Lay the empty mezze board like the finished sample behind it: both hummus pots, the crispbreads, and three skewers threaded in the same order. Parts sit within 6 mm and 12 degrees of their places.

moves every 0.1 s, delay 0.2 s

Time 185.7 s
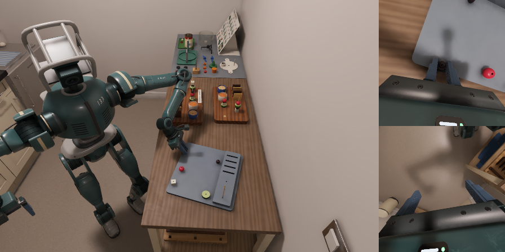C545 R354700332499600500572500570110e288669356 L497750453549586492483500402021e491680526

hold
L500500500
hold
hold
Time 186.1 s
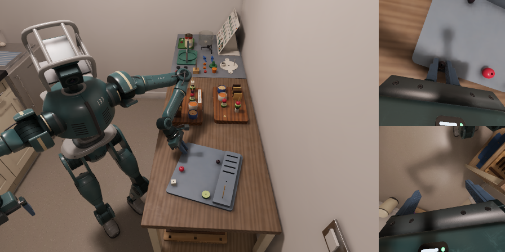C545 R354700332499600500572500570110e288669356 L497750453549586491483500402018e491680526

L500489501
L501478503
L506471512
L512471523500499500500
L518474534500498500500
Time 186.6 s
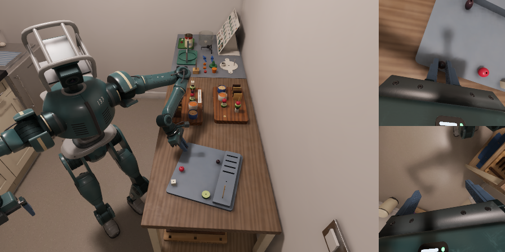C545 R354700332499600501572500570110e288669356 L498744454549587491482500402018e491679528

L522478542500498500500
L525482547500498500500
L525486548500498500500e455499541
L525488548500498500500e456503533
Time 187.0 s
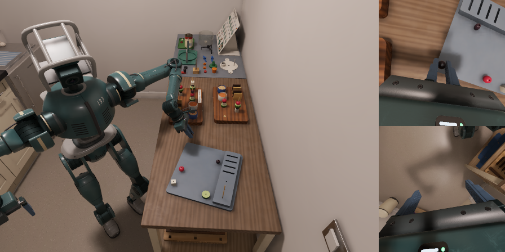C545 R354700332499600501572500570110e288669356 L506733470549587492485500401018e479675546

L525489547500498500500e460504526
L525490548500498500500e464503520
L526490549500498499500
L526490549501498499500
